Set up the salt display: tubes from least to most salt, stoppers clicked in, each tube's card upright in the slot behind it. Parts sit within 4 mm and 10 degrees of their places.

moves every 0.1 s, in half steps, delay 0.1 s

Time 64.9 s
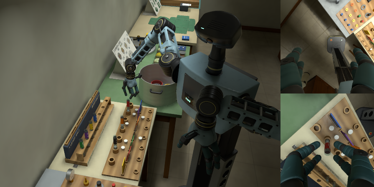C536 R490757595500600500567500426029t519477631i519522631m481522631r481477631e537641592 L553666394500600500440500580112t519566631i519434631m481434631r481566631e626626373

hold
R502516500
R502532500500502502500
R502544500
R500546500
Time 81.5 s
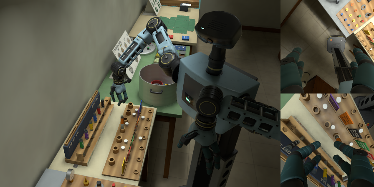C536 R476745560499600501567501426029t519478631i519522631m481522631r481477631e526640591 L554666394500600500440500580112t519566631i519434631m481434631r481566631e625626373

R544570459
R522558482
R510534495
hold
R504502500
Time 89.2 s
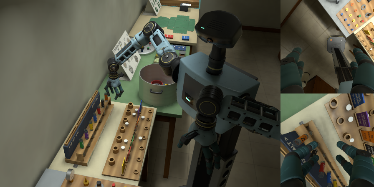C536 R466752585500600501582501442042t519471631i519529631m481529631r481472631e522646591 L553666394500600500440500580112t519566631i519434631m481434631r481566631e625626372

R580516385498470500500e506486497
R580516387498470500500e498492496
R580516387498470498500e490498497
R580516387498468498500e481508496
R578516387500468498500
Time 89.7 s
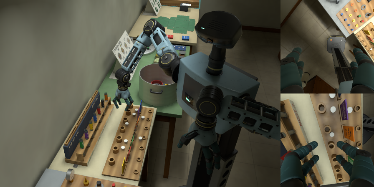C536 R482756561500600500593501462042t519471631i519529631m481529631r481472631e523643590 L554666394500600500440500580112t519566631i519434631m481434631r481566631e625626373

R577518389500468500500
R568532400500472500500
R558548419498478500500
R539558448498486500500
R521558472
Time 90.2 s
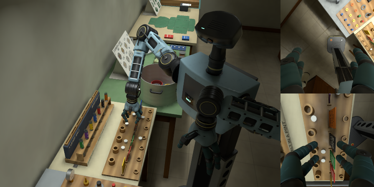C536 R496764539499600500598501482042t519471631i519529631m481529631r481472631e511651587 L554667393500600500440500580112t519566631i519434631m481434631r481566631e626626373

R511540489
R506522497
hold
R502500502
hold
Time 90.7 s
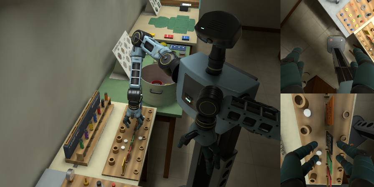C536 R497769538500600500599500484042t519471631i519529631m481529631r481472631e507655585 L554666394500600500440500580112t519566631i519434631m481434631r481566631e626626372

hold
R500516502500500498500
R500534504
R500546504
R500548502
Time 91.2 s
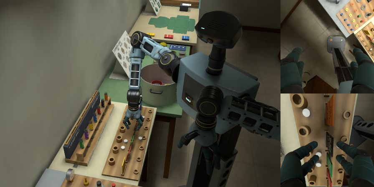C536 R497774538501600500599499484042t519471631i519529631m481529631r481472631e504658584 L553667393500600500440500580112t519566631i519434631m481434631r481566631e626626372

R500538500
R502526500
hold
hold
hold
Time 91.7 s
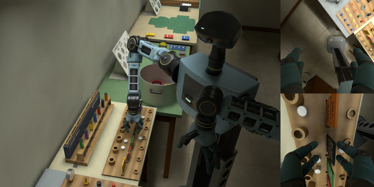C536 R497779538501600500599499484042t519471631i519529631m481529631r481472631e501661582 L553667394500600500440500580112t519566631i519434631m481434631r481566631e626626372

Rt500505500i500495500m500495500r500504500
hold
Rt500505500i500495500r500504500
Rt500505500i500495500m500495500r500504500
Rt500505500i500495500m500496500r500504500
Rt500505500i500495500m500496500r500504500
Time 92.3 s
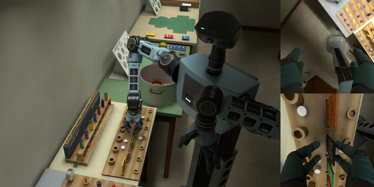C536 R497779538501600500599499484029t519478631i519523631m481523631r481476631e501661582 L553667394500600500440500580112t519566631i519434631m481434631r481566631e626626372

Rt500505500i500495500m500496500r500504500
Rt500505500i500495500m500496500r500504500
Rt500505500i500495500m500496500r500504500
Rt500505500i500495500m500496500r500504500
Rt500505500i500495500m500496500r500504500
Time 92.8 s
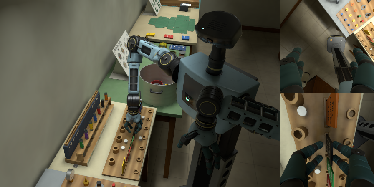C536 R497779538501600500599499484014t519486631i519516631m481518631r481482631e501661582 L553667394500600500440500580112t519566631i519434631m481434631r481566631e626626372

Rt500505500i500495500m500496500r500504500
Rt500505500i500495500m500496500r500499500
Rt500505500i500495500m500496500
Rt500505500i500495500m500496500
Rt500506497i500491496m500492497r500509497
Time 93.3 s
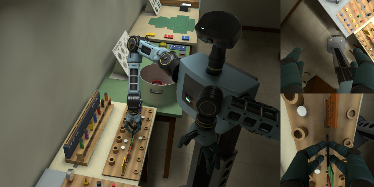C536 R497779538501600500599499484002t519492631i519510631m481513631r481484631e501661582 L553667394500600500440500580112t519566631i519434631m481434631r481566631e626626372

Rt500519488i500471481m500472483r500530484
Rt500530477i500457462m500460466r500544467
Rt500533473i500455456m500460462r500540465
Rt500532474m500461463r500538466
R502496502t500531475
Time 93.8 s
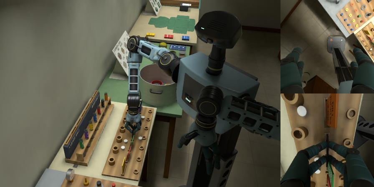C536 R497779538501600500599499484000t519495630i519508630m481506628r481493627e501661582 L553667394500600500440500580112t519566631i519434631m481434631r481566631e626626372

R502480502
R500458502
R493426507
R481404514
R461396530e576436534
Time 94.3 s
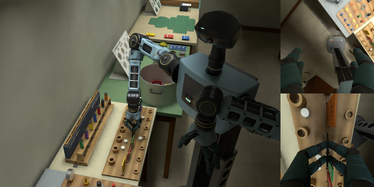C536 R496773538501600500599499483000t519495629i519508630m481506628r481493627e504657584 L553667394500600500440500580112t519566631i519434631m481434631r481566631e626626372

R440404545
R420422559500502500500
R405438569
R395450574
R394454576
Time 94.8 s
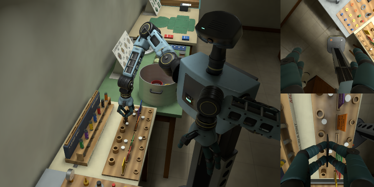C536 R483755548501600500599499483000t519495629i519508630m481506628r481493627e518646589 L554667394500600500440500580112t519566631i519434631m481434631r481566631e625626372

R396454576e502506502
R398454575e494516501
R398456575500502502500e488520499
R398456575
R397456573
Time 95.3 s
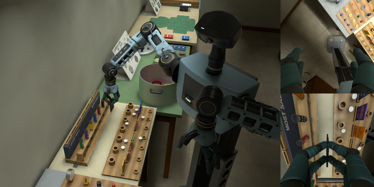C536 R461746564501600500598499482000t519495629i519508630m481506628r481493627e518647590 L553666394500600500440500580112t519566631i519434631m481434631r481566631e626626372

R397456573t499531476i500456455m500461464
R397458573
R397464573
R405492569502502502500
R418524561
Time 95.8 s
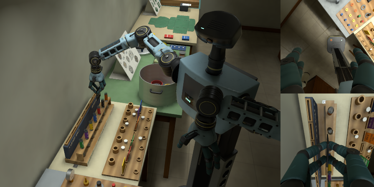C536 R436736581501600499598499482000t518495629i519508630m481506628r481493627e506654585 L553666394500600500440500580112t519566631i519434631m481434631r481566631e626626372

R446548540
R472556523
R493542509
hold
hold
